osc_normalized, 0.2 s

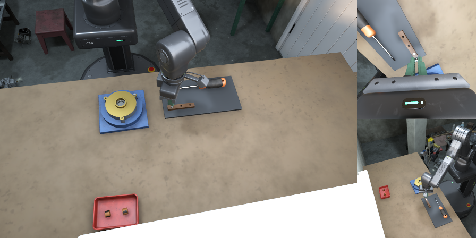R 564 212 76, 0 0 -100, 90 -43 -1, 7. Base. Camera 986 120 750, -46 13 -88, 18 98 6

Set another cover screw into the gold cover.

[0.039, -0.210, 0.061, -0.001, -0.010, 0.636, 1.00, 0.000, 0.000, 0.000]
